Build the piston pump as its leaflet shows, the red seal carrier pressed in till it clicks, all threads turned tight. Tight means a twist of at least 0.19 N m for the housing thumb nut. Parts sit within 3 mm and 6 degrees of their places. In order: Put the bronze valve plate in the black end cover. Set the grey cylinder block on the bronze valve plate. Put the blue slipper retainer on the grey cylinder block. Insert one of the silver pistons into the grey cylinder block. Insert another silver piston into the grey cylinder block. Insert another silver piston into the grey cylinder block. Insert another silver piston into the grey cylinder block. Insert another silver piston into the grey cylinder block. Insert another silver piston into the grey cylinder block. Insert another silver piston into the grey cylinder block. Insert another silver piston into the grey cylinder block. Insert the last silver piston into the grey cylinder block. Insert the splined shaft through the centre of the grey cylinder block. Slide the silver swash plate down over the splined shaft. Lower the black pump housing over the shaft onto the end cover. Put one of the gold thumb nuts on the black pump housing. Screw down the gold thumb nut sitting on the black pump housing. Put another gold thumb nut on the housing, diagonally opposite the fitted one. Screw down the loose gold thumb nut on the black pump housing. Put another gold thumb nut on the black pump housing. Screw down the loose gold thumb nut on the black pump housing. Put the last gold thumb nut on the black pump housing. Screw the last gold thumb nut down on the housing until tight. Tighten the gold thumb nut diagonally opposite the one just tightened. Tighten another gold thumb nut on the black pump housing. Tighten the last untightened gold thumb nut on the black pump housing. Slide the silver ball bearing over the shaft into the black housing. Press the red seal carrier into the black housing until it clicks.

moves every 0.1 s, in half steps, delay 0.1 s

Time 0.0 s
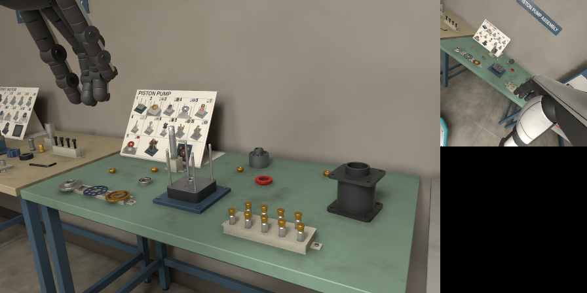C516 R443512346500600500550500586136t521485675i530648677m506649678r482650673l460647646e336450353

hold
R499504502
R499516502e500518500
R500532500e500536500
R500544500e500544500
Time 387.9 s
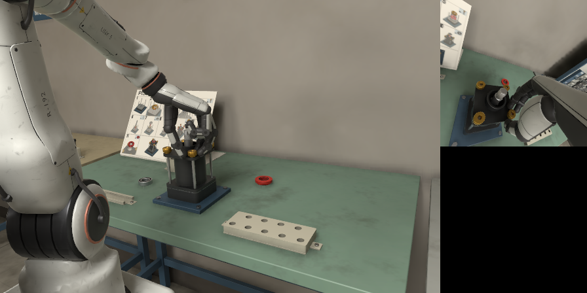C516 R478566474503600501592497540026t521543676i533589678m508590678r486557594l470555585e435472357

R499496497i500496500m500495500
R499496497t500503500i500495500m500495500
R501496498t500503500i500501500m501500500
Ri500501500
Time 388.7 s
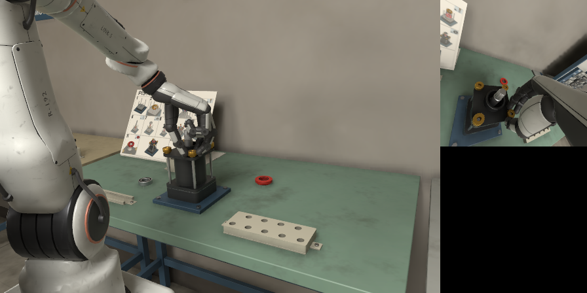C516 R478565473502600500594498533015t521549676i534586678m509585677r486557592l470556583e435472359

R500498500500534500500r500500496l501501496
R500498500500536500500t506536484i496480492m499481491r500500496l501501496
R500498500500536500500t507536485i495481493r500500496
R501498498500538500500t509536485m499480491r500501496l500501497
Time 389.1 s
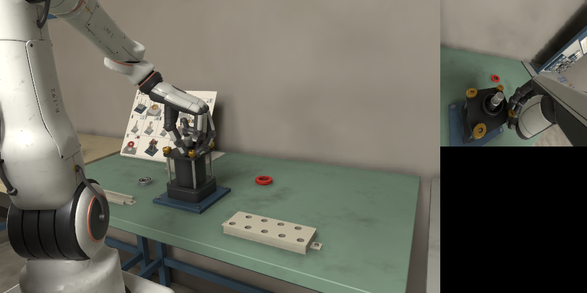C516 R478566473503600501600497507012t517551675i535584678m509585677r486557587l470557578e436471367

R500498500497536501500t510536485r500501496l500501497
R501498498497534501500t511532487i496483494m499482492r500501496l500501497
R501498498499532502500t513536485i495481493m498480491r499501496l500501497
R499498497499530502500t515536485i495482493r499501497l500501497
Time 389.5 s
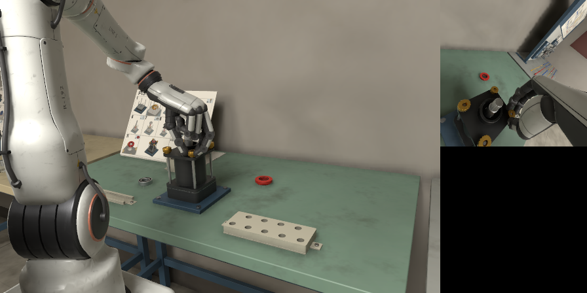C516 R478566474503600500598497481012t514551675i535582678m509585678r486558582l470558574e437471377

R500498496499526502500t516536485r499502498l500501498
R501500494499520502500m500479490r500502498
R500500493500516500500
Rt518536485r500502499
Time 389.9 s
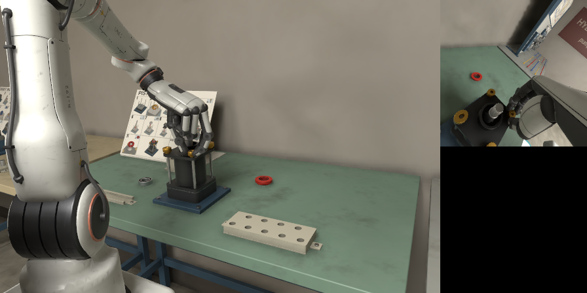C516 R478565474503600500594497467011t514551675i534582677m508586678r486560580l469559572e437472382

hold
hold
R500498493499498502500t510519494i498491497m500489495
R500498493499488502500t499500500i500499500m500499500r500499500
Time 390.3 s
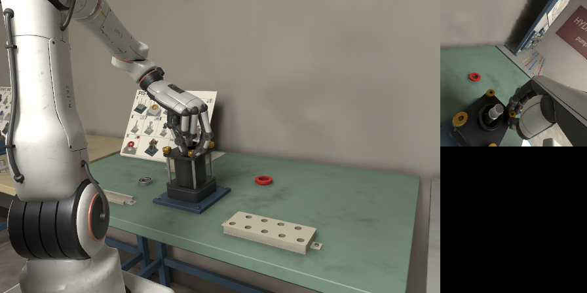C516 R478565474503600500595497468012t514551675i535582678m508586678r486561580l469559572e437472382

R500500493499458502500t500499500i500501500m500501500
R501500491500426500500t500499500i499502500m500501500
R501498491500408500500t500499500i499502500m500502500
R500498493500410500500t500498500i500502500m500503500
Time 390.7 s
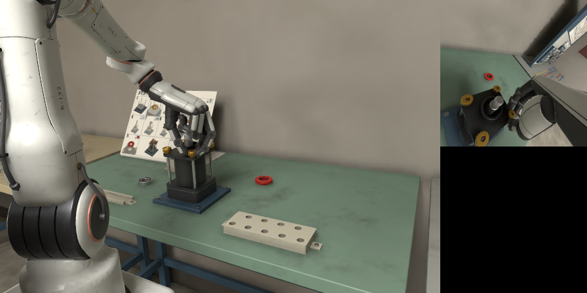C516 R478566474502600499599498515017t514548675i535586678m508588678r486560580l469559572e436471366

R500498496503442499500t503493500i499506499m500506499r500498503l501498504
R499498497504478500500t505493501i499507500m501503500r500497509l500498504
Rt506495501i499506500m501502500r500498508l501497505
Ri500502500r500499504l501499506
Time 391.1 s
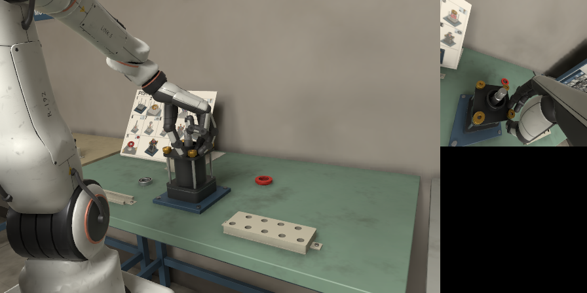C516 R478565473502600500591498540030t518541676i534593678m509592678r486557587l469557577e435472357

R501498498t503503501i500497500m500497500r500500507l501499508
Rt502505500i500495500m500495500
Rt501505500m500495500
R500500500t500505500i500495500m500494500
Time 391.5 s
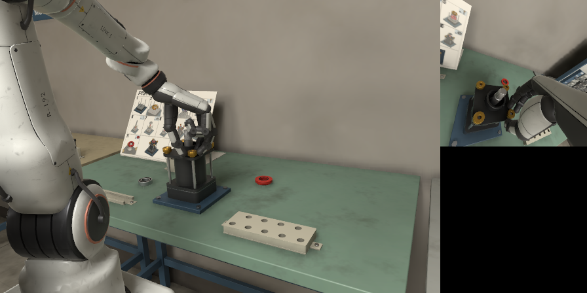C516 R478565473502600501592498540022t521545676i534589678m509588678r486557594l470556585e435472357

Ri500495500m500499500
Rt500504500i500495500
Rt501505498i499497499m500495498r500500499
Rt502519493i498491496m499488495r500500496l500500497
R501500498500502500500t503527490i497486495m499484493l501500496
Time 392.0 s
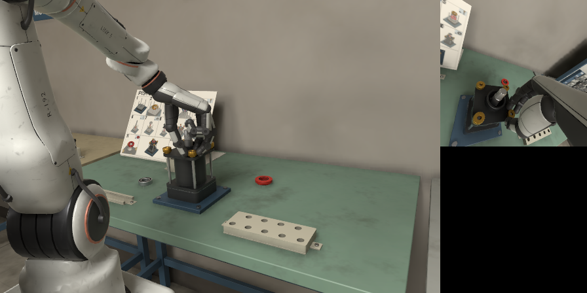C516 R478565473502600501592498540017t521548676i534586678m509587678r486557594l470556585e435472357

R500498500500510500500t503528490i497486495m499484493r500500496l501501496
R500498500500520500500t503525491i498487496m500486494r500500496l501501496
R500498500500528500500r500500496
R501498498500534500500t504525491r500501496l500501497
